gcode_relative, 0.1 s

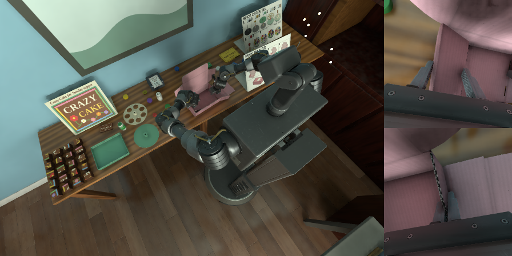R 576 -170 17, 36 -1 -93, -2 -100 0, 3. L 570 46 62, 40 -14 -90, -8 -99 12, 59. Base. Camera -62 404 1219, 36 -19 -91, -58 -81 -6

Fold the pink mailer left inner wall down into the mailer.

T1 G91 G1 X0.0 Y0.0 Z0.0 A0.0 B0.0 C0.0 S4.7
T2 G91 G1 X-0.1 Y0.1 Z-0.9 A0.2 B-0.1 C0.1 S56.6
